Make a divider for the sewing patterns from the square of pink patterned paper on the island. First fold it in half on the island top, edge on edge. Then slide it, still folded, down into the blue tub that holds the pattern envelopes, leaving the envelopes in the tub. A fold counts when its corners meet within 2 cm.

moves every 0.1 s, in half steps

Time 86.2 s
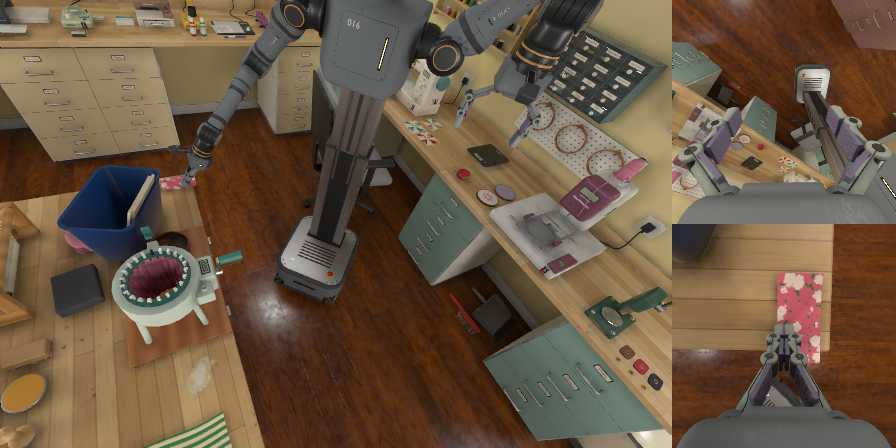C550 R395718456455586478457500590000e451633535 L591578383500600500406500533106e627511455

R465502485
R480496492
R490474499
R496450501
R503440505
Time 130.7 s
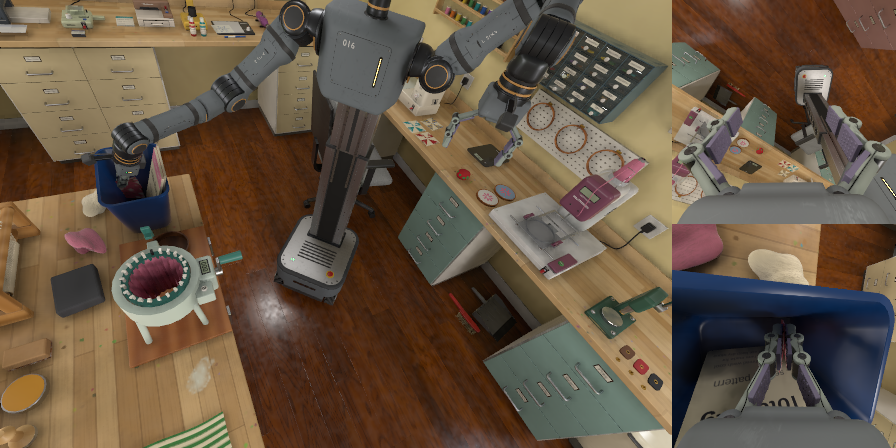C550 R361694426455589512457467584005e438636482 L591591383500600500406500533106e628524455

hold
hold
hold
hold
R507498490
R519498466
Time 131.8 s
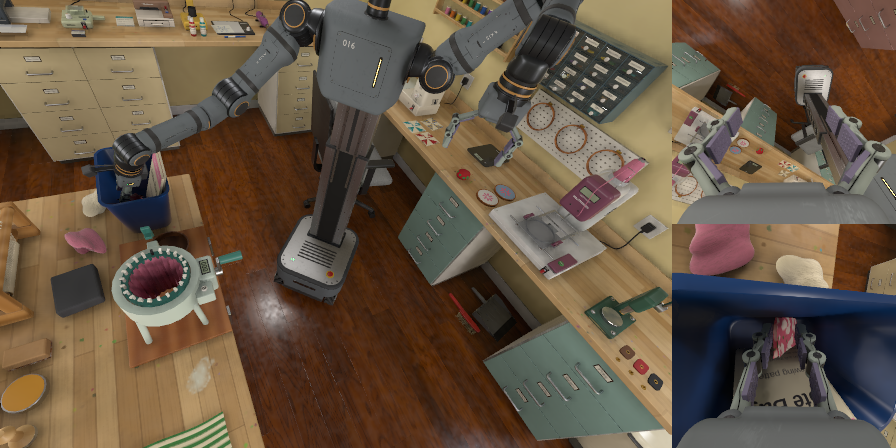C550 R367694414455589512457467584030e442634472 L591591382500600500406500533106e628524455

R506496495500500500500
hold
hold
hold
hold
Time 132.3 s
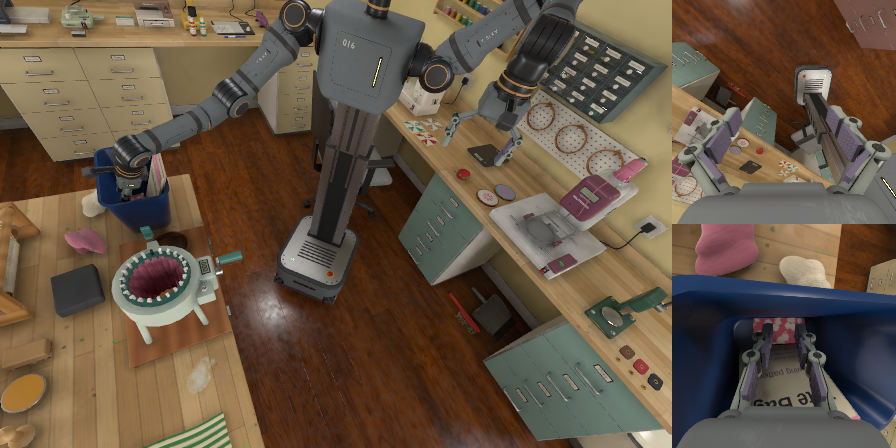C550 R367694413455589512457467584030e442634471 L591590383500600500406500533106e628524455

hold
hold
R492464520
R484430537
R478394545
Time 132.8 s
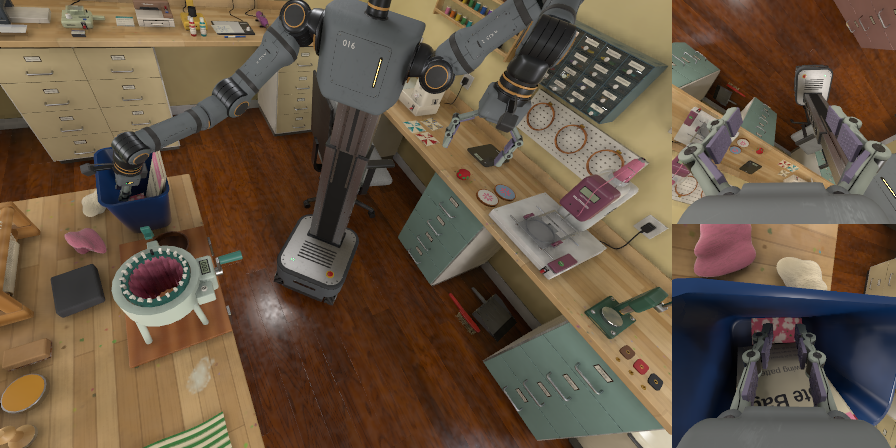C550 R366690415455589512457467584030e441634474 L591591383500600500406500533106e628524455

R480376546
R484362539
R492354533500500500514
R507352531
R525352533502500501530
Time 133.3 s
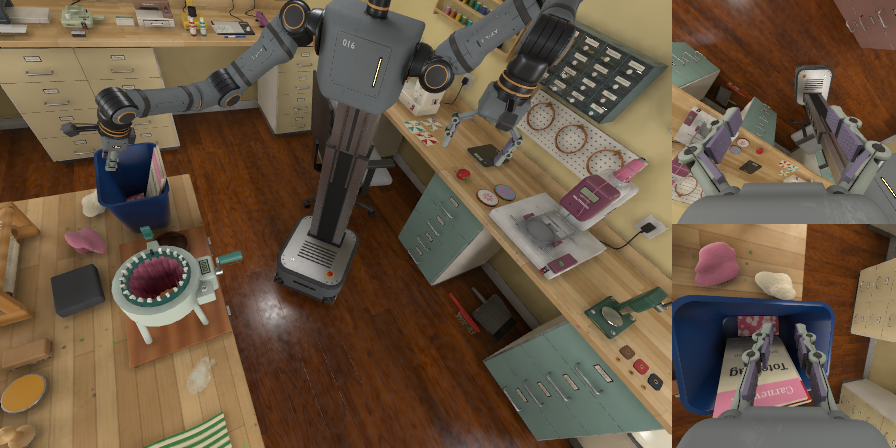C550 R364665422455589511457468584032e434632482 L591590383500600500406500533106e628524455

R541354538
R549364538
R539400531
R523442520
hold
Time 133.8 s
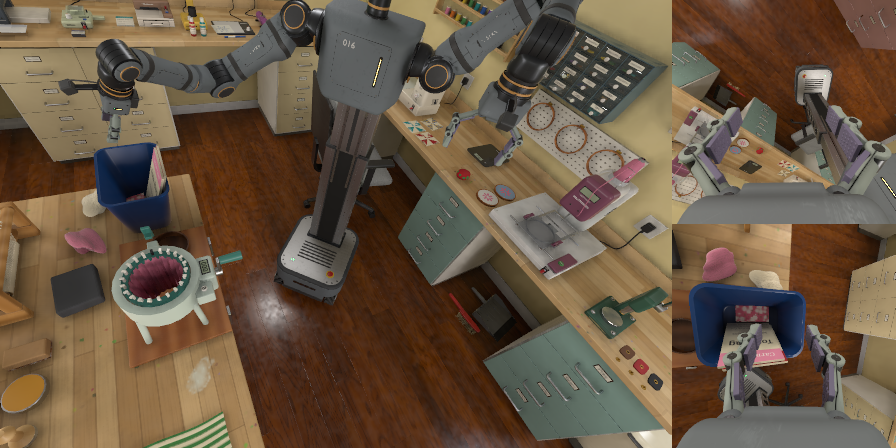C550 R371642428454588511457467584060e429628487 L591590383500600500406500533106e628524455

hold
R501496502
hold
hold
hold
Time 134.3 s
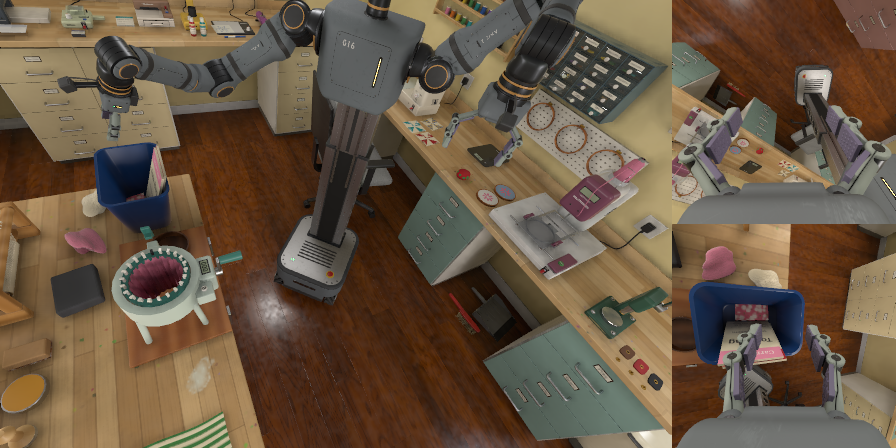C550 R371641428455588512457467584060e429628487 L591591383500600500406500533106e628524455

hold
hold
hold
hold
hold
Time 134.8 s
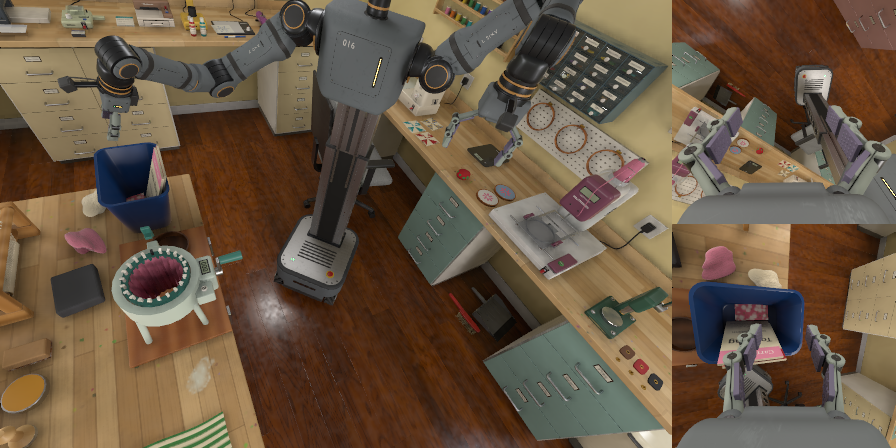C550 R371641428455588512457467584060e429628487 L591591383500600500406500533106e628524455

hold
hold
hold
hold
hold
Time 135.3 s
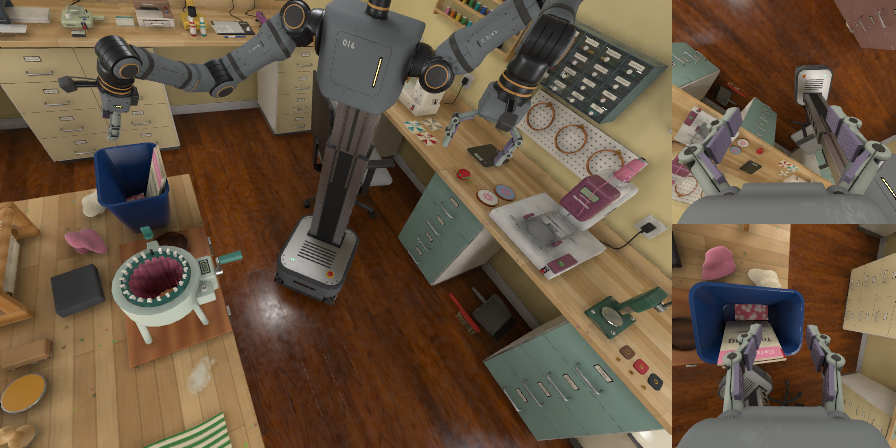C550 R371641428455588512457467584060e429628487 L591590383500600500406500533106e628524455

done
